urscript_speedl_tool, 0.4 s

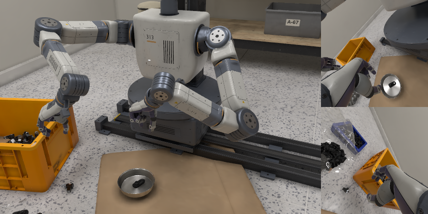R -389 583 918, -1 97 26, -100 0 -3, 45, tips 15 17 124, 24 77 125, 6 77 125, -10 40 66, -21 39 60. L -72 587 940, -1 100 1, 71 2 -71, 21, tips 15 -21 125, 15 -72 125, 6 -43 74, -10 -40 66, -21 -39 60. Base. Camera 885, -2 48 88, 100 3 0

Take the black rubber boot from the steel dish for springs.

speedl(in_tool([0.002, 0.002, 0.021, 0.00, 0.00, 0.00]), a=5) # right
rq_move(136) # right
set_thumb([0.000, 0.000, 0.000]) # right
set_index([0.000, 0.000, 0.000]) # right
set_middle([0.000, 0.000, 0.000]) # right
set_ring([0.000, 0.000, 0.000]) # right
set_little([0.000, 0.000, 0.000]) # right
speedl(in_tool([-0.004, -0.004, 0.019, 0.00, 0.00, 0.00]), a=5) # left
rq_move(199) # left
set_thumb([0.000, 0.000, 0.000]) # left
set_index([0.000, 0.000, 0.000]) # left
set_middle([0.000, 0.000, 0.000]) # left
set_ring([0.000, 0.000, 0.000]) # left
set_little([0.000, 0.000, 0.000]) # left
set_base([0.001, -0.002, 0.003])
